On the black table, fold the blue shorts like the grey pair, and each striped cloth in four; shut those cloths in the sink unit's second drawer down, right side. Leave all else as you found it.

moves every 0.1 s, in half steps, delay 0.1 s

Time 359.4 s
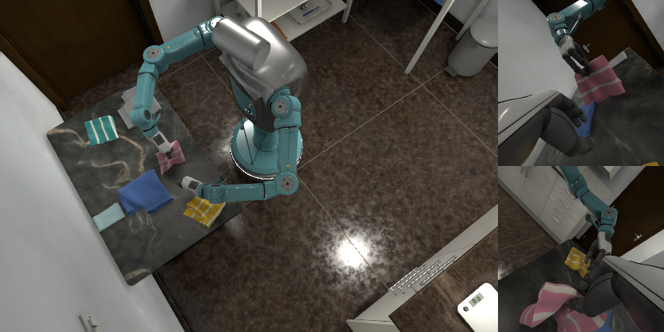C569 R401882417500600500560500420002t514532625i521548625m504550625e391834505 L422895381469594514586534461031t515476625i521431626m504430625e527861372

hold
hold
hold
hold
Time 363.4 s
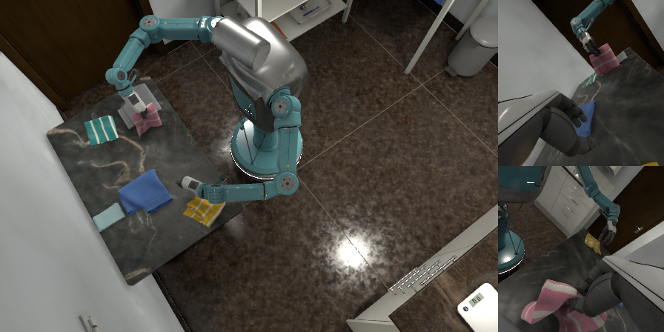C569 R368883467497600504558505419002t514532625i521548625m504550625e383834547 L422895381469594514586534461031t515476625i521431626m504430625e527861372

hold
hold
R505506496503500500500
R508512491506500505500
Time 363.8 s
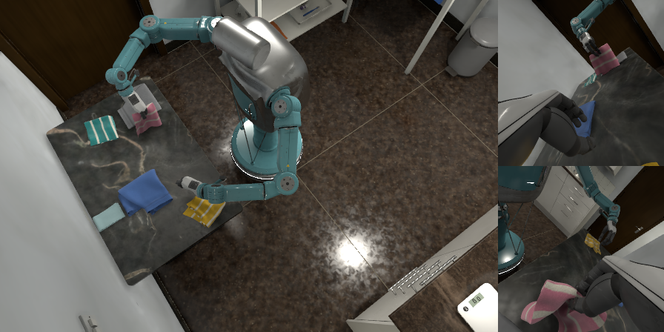C569 R368883467497600504558505419002t514532625i521548625m504550625e383834547 L422895381469594514586534461031t515476625i521431626m504430625e527861372

R509516488508500507500
R509516488509500505500
R510516487509502505500
R511514484508502507500
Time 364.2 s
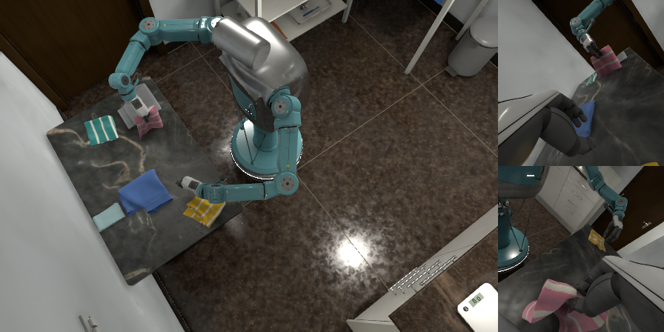C569 R370886465493599511558513420002t514532625i521548625m504550625e383834543 L422895381469594514586534461031t515476625i521431626m504430625e527861372

R514514482508500507500e500492477
R517516479508500507500e499490473
R517516476509500505500
R516516475509500505500
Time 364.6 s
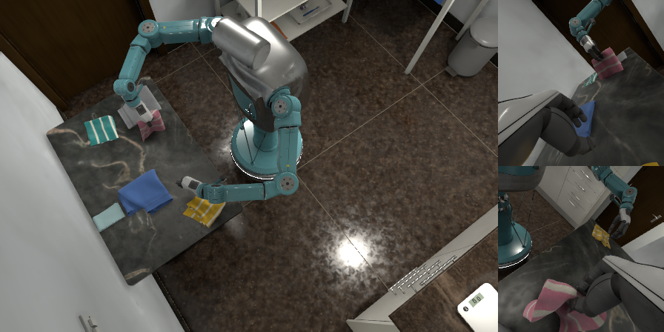C569 R373889461488598517557521420002t514532625i521548625m504550625e383833539 L422895381469594514586534461031t515476625i521431626m504430625e527861372

R518514474508500507500
R520514474508500507500
R522514470508500507500
R522514470508500507500
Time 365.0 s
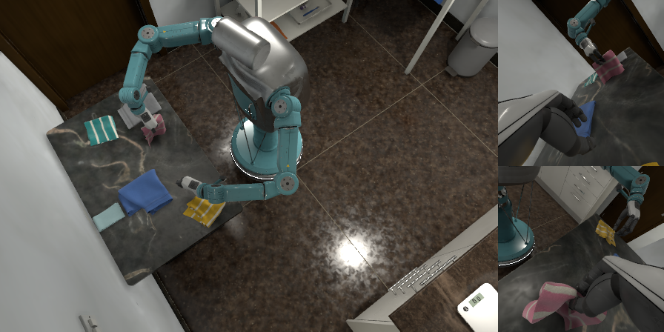C569 R377892456484596523555529422002t514532625i521548625m504550625e383832531 L422895381469594514586534461031t515476625i521431626m504430625e527861372

R522514470509500505500
R522516470511500507500
R524518469509498508500
R524518469509500508500
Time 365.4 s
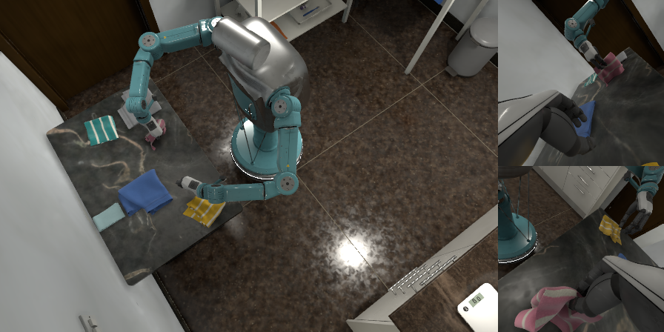C569 R381896449479593530554537424002t514532625i521548625m504550625e385833522 L422895381469594514586534461031t515476625i521431626m504430625e527861372

R522518470511500507500
R521518471511500507500e517496451
R519520472509500508500
R518520474509500508500
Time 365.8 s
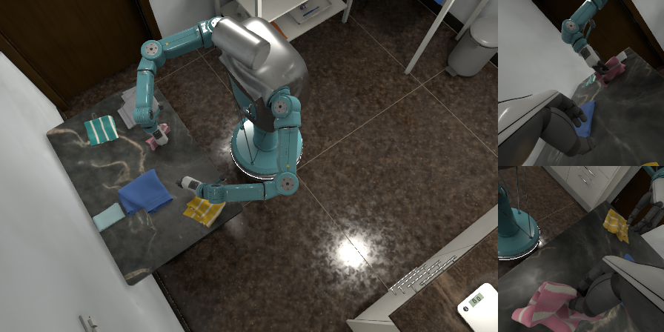C569 R386900443474589537552545428002t514532625i521548625m504550625e388833511 L422895381469594514586534461031t515476625i521431626m504430625e527861372

R517522476511500507500t502515496
R517522479509500505500
R515520481508500507500
R514520482509500508500
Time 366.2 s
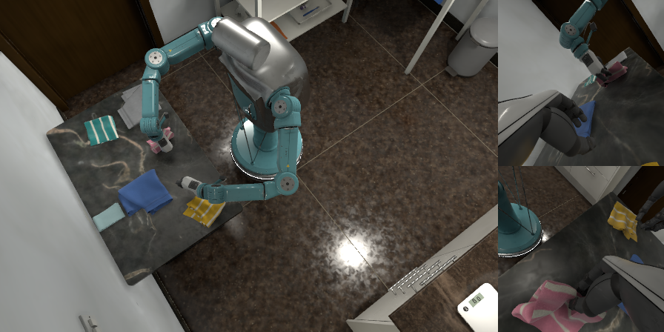C569 R389904438470585544549553431002t514532625i521548625m504550625e393834502 L422895381469594514586534461031t515476625i521431626m504430625e527861372

R512520483511500507500i499493497m500496499
R511518484511500507500
R509516485509498508500
R509516485508498507500
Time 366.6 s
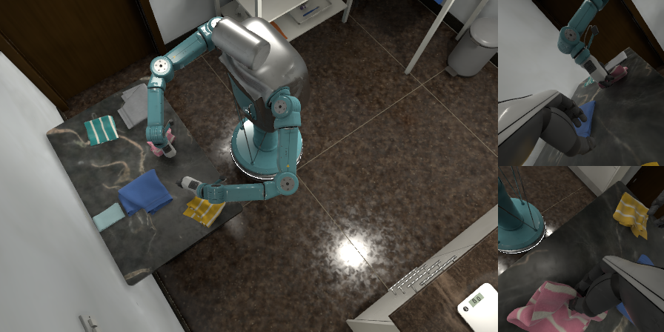C569 R392908435465579550546561436002t514532625i521547624m504550625e398837494 L422895381469594514586534461031t515476625i521431626m504430625e527861372

R510516487508500507500
R510514490508500507500
R505508494
hold
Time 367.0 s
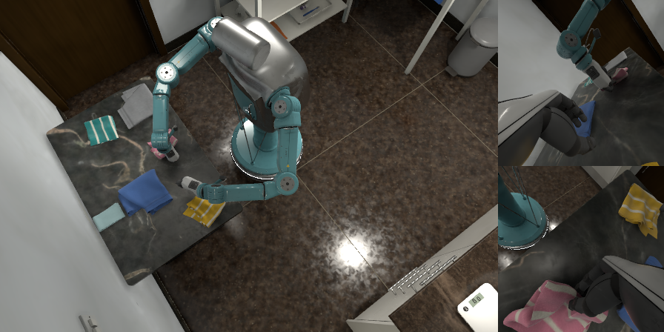C569 R394911432461575554544567439002t514532625i521547624m504550626e404839487 L422895381469594514586534461031t515476625i521431626m504430625e527861372

R500500500
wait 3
Rt502511497i499500500m500502499
Rt501501499i500512502m500512500
Rt501495499i500518501m500513500
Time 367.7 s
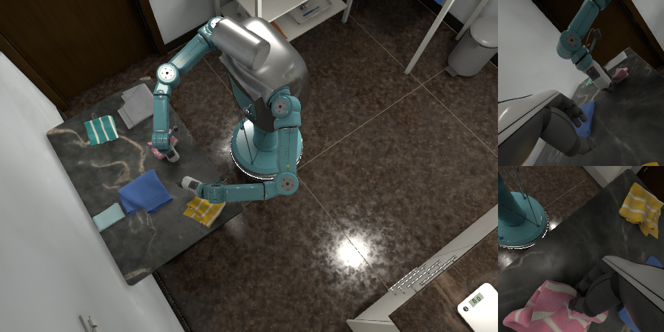C569 R394911432461575554543567439003t514532625i521548625m504551625e405840487 L422895381469594514586534461031t515476625i521431626m504430625e527861372

Rt501492499i500520501m500515500
Ri500517499m500510500
Rt500496500i500508499
Rt500499500
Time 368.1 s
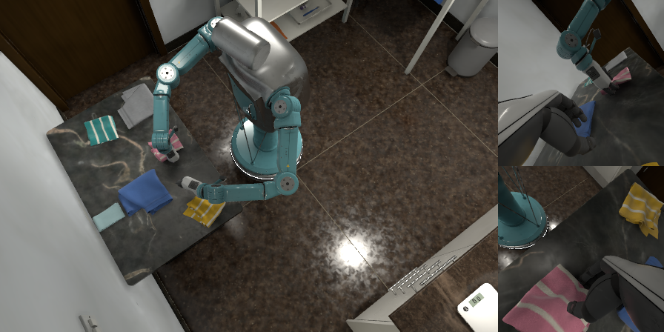C569 R393911432461575554543567439027t515526624i521568626m504567625e405840487 L422895381469594514586534461031t515476625i521431626m504430625e527861372

hold
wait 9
R505500494
R509500485e517514486
R512502483502500499500e524518482
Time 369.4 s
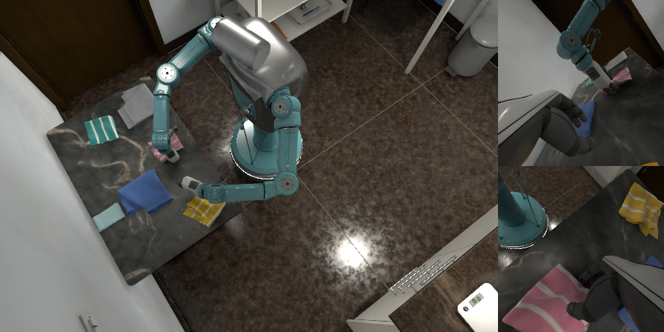C569 R394911432461575554543567439029t515525624i521569625m504568625e405840487 L422895381469594514586534461031t515476625i521431626m504430625e527861372

R514502482e525514480
R516500478e525514480
R517498476497500500500e522514480
R518496474495502496500e523512484
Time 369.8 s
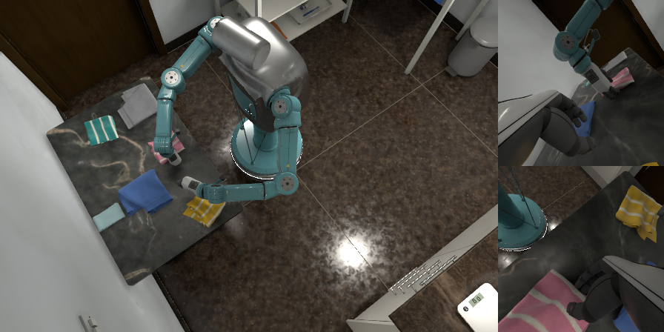C569 R397911427462575554544567440029t515525624i521569625m504568625e410843482 L422895381469594514586534461031t515476625i521431626m504430625e527861372

R519492472494500495500e520508487
R519490475491500495500e509502493
R514484479489500493500e497496502
R512480483488500491500e488492507
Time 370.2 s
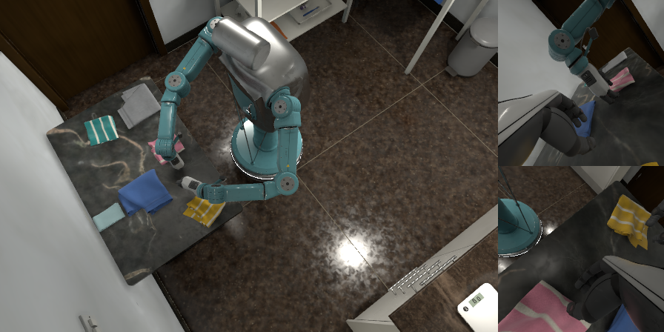C569 R401910422464578551546562436029t515525624i521569625m504568625e414845480 L422895381469594514586534461031t515476625i521431626m504430625e527861372

R509478485487500490500e481492512
R507474489488500491500
R507474492489500493500
R504478495491500495500
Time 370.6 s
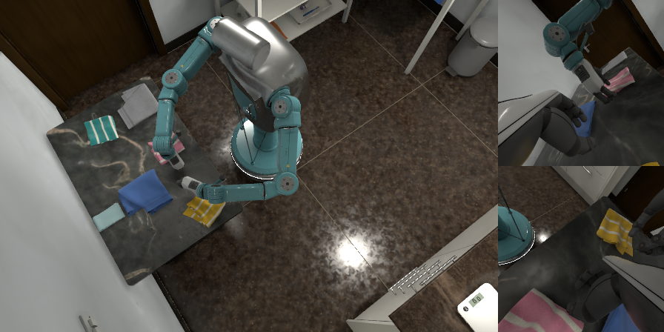C569 R403905418470585544549553431029t515525624i521569625m504568625e411843482 L422895381469594514586534461031t515476625i521431626m504430625e527861372

R502480496492500493500
R502486499
hold
hold
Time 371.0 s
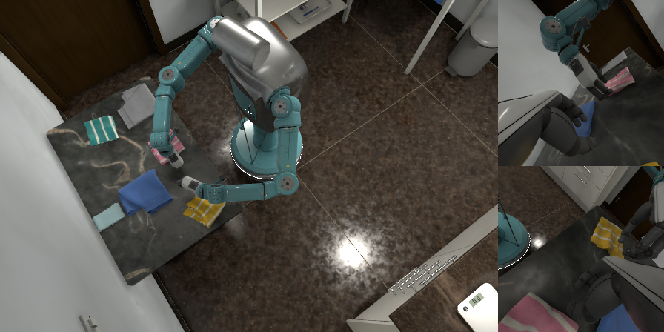C569 R404901417473588539552547428029t515525624i521569625m504568625e408842484 L422895381469594514586534461031t515476625i521431626m504430625e527861372

hold
hold
R493502511495500496500t500497500i500503500m500503500e477498523
R484500522488500491500t500492500i500508500m500509500e454502546
R476500531484500489500t500487500i500513500m500513500e447508559
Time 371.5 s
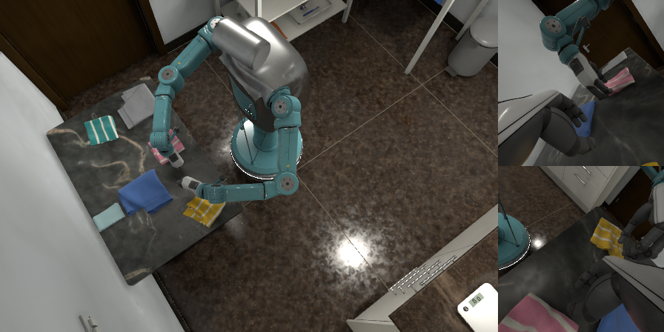C569 R404901418474589538552546428029t515525624i521569625m504569625e406842486 L422895381469594514586534461031t515476625i521431626m504430625e527861372

R476502534483498488500
R475504540481498485500i500506500
R472506542478498484500
R469508545476498483500
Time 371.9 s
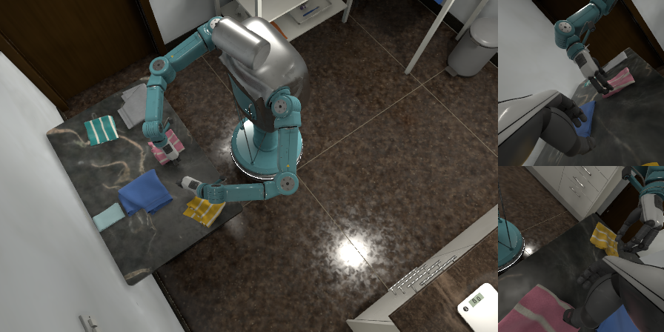C569 R399902425482595525556531423054t515513624i521581625m504581625e395845500 L422895381469594514586534461031t515476625i521431626m504430625e527861372

R469512545476498483500
R470522543478498484500
R474528538481498485500
R482532526485498487500
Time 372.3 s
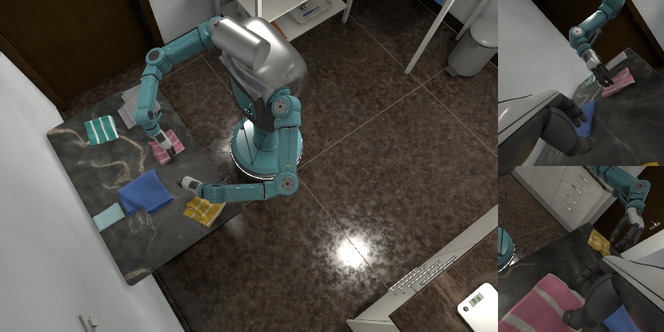C569 R393905434493599508560510421055t515512624i521582625m504582625e389852517 L422895381469594514586534461031t515476625i521431626m504430625e527861372

R491532515491500492500
R496532505
R498530501
R500518500500498500500
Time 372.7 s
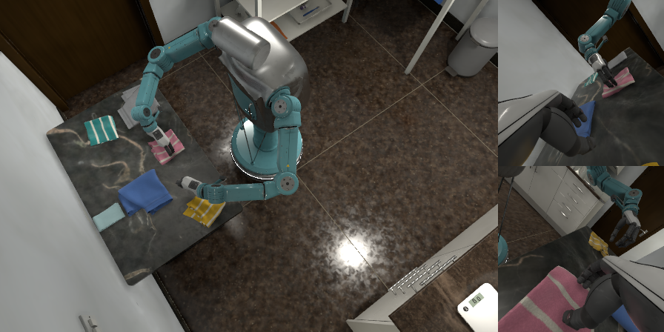C569 R391911437500600500561500420055t515512624i521582625m504582625e389858523 L422895381469594514586534461031t515476625i521431626m504430625e527861372

hold
R500500500
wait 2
R500504500
R500508500
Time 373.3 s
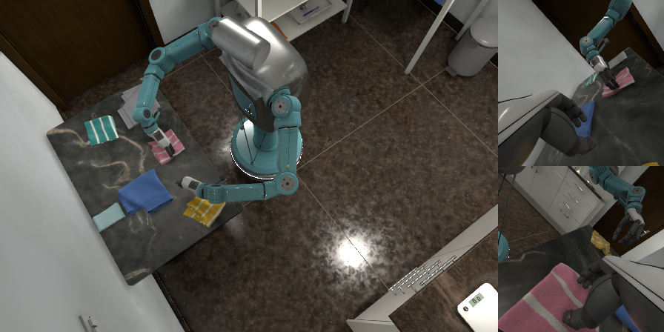C569 R391914437500600500561500421055t515512624i521582625m504582625e390859523 L422895381469594514586534461031t515476625i521431626m504430625e527861372

R500510500
R500508500
R500508500
R500510500
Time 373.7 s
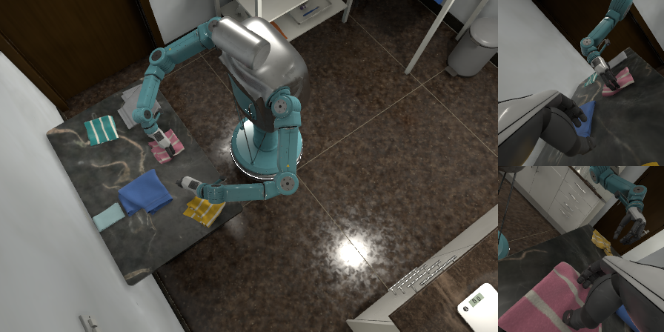C569 R391915437500600500561500421055t515512624i521582625m504582625e390860523 L422895381469594514586534461031t515476625i521431626m504430625e527861372

hold
R500506500
R500508500
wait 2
Rt500506500i500495500m500496500
R498510501
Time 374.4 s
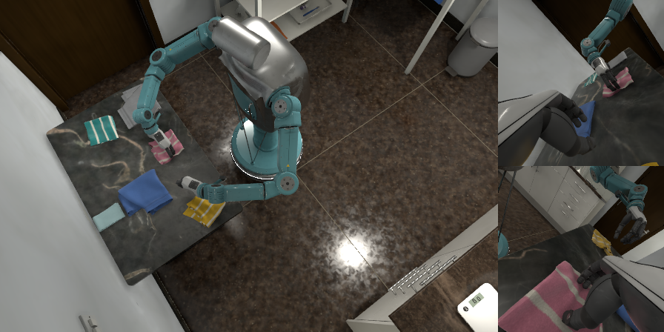C569 R391916437500600500561500421055t515512624i521581625m504581625e390860523 L422895381469594514586534461031t515476625i521431626m504430625e527861372

Ri500495500m500495500
Rt500505500i500495500m500496500
R501510502i500495500m500496500
Ri500495500m500496500
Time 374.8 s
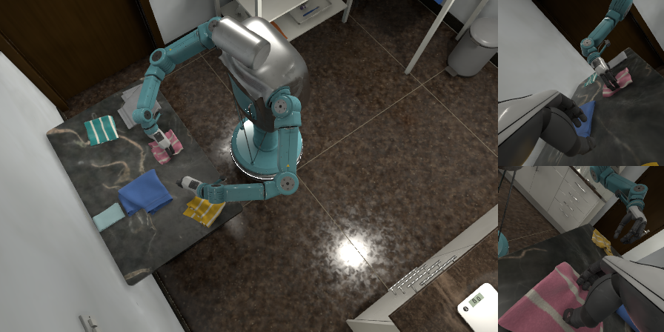C569 R390916437500600500561500421047t516514624i521576625m504576625e390860522 L422895381469594514586534461031t515476625i521431626m504430625e527861372

Rt500505500i500495500m500496501
Ri500494500m500496501
Rt500505500i500494500m500496500
Rt500505500i500494500m500495500
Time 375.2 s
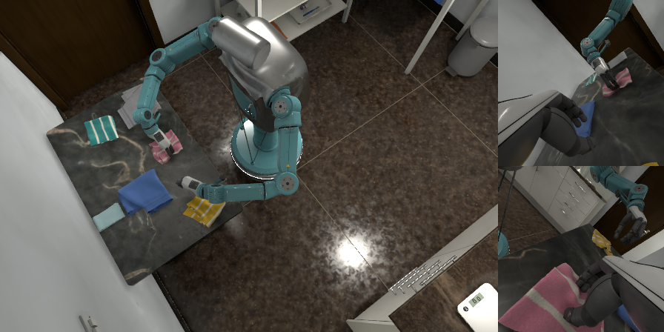C569 R391916437499600500561500421040t515516624i521571626m504571625e390860522 L422895381469594514586534461031t515476625i521431626m504430625e527861372

Rt500505500i500494500m500495500
Rt500506500i500494500m500496500
Ri500493499m500496500
Rt500506500i500493500m500496501
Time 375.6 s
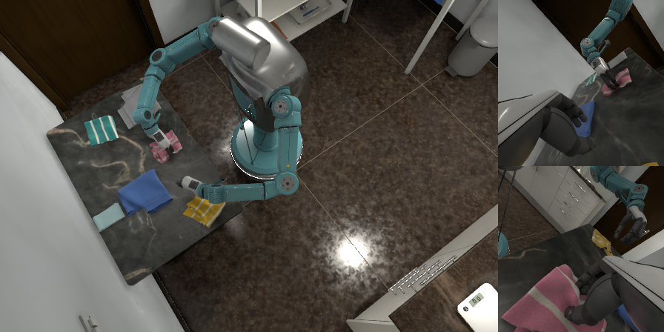C569 R390916437499600500561500421032t515519625i521565626m504566625e390860522 L422895381469594514586534461031t515476625i521431626m504430625e527861372

Rt500506500i500493500m500496501
R501508502t500507500i500494500m500496501
Rt500507500i500492499m500495500
R500510503t500507500i500492499m500495500
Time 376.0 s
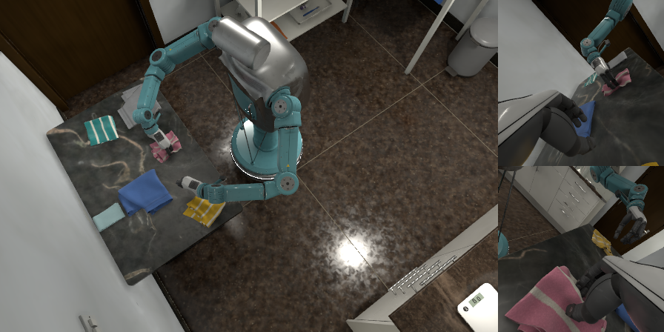C569 R391916437499600500561500421022t515523625i521558626m504560626e390860522 L422895381469594514586534461031t515476625i521431626m504430625e527861372

Rt500508500i500493500m500494500
Rt500504499i500493499m500495500
Ri500493498m500494499
Rm500494499
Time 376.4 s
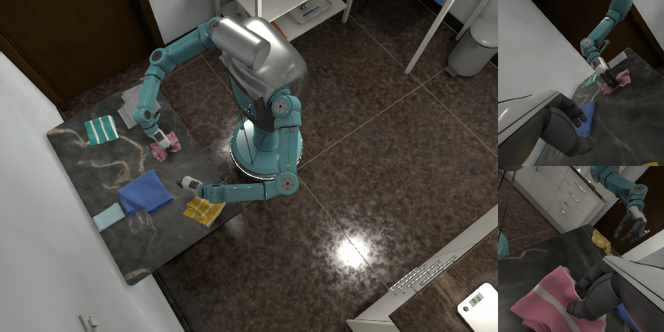C569 R391916437499600500561500421013t515525625i521551626m504555626e390860523 L422894381469594514586534461031t515476625i521431626m504430625e527861372

Rm500494500
Rm500495500
Rt501505500i500501500m500499500
Rt501510499i499498500m500499499
Rt501514497i499495498m500498498
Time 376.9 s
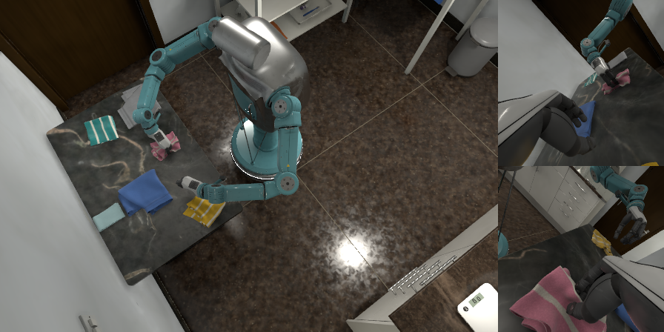C569 R391916437499600499561500421010t515524625i522549625m504549626e390860523 L422895381469594514586534461031t515476625i521431626m504430625e527861372

Rt501515497i499493498m500497498
Rm500496498
hold
Ri499493497
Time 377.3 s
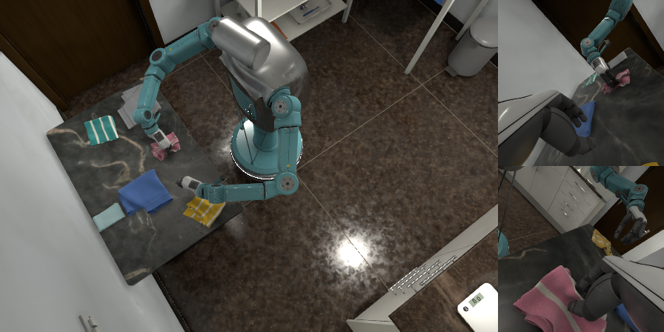C569 R391916437499600500561500421006t515528624i521549625m504550625e390860523 L422895381469594514586534461031t515476625i521431626m504430625e527861372

Rt501512497m501496499
Ri499493497
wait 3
R500512503
hold
hold
